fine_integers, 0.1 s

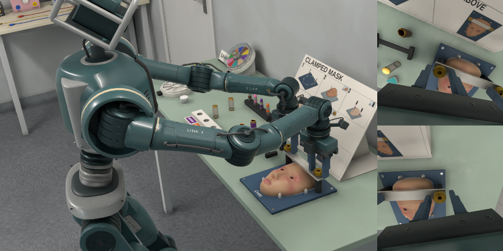R 609 -125 89, 1 -1 -100, 38 -92 1, 44. L 574 41 86, 0 1 -100, 35 -94 -1, 44. Base. Camera 64 -1430 1024, 11 87 -47, 98 -18 -11
60910,-12454,8925,30699,6113,194,4417,57396,4115,8646,-30848,-5535,-89,4416,0,0,0

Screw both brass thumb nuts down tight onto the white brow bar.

60957,-12443,8925,28411,13044,146,4417,57466,4121,8649,-28705,-12526,-58,4415,-6,5,3
